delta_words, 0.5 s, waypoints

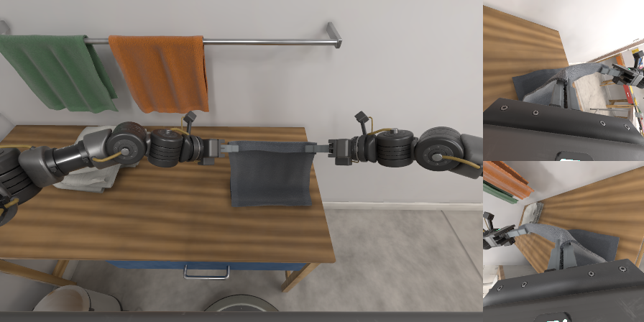R 206 497 432, -74 51 43, 67 57 48, 3. L -25 497 433, 75 51 43, 67 -56 -49, 3. Base. Head 0 52. Camera 1520, 0 79 61, 100 0 0

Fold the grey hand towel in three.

R right 2 down 45 away 48 tipnear 8 close 1 L right 1 down 45 away 48 tipnear 8 close 1 B500500500
